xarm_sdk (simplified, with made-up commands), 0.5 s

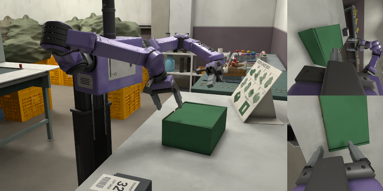R 461 -91 171, 15 38 -91, 96 18 23, 82. L 502 204 203, 25 -87 -42, -32 -49 81, 0. Base. Camera 1006 -963 508, -59 76 -28, 79 61 -1
right.set_servo_cartesian([461.1, -91.1, 171.3, 165.9, -19.5, 105.6])
right.set_gripper_position(739)
left.set_servo_cartesian([502.1, 203.9, 203.3, 117.5, -23.5, 4.1])
left.set_gripper_position(0)
base.move(0.0, 0.0, 0.0)

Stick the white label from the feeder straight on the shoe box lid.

right.set_servo_cartesian([469.7, -226.1, 180.0, 159.8, -15.3, 106.8])
right.set_gripper_position(585)
left.set_servo_cartesian([535.1, 162.2, 202.3, 138.1, -0.3, 9.8])
left.set_gripper_position(4)
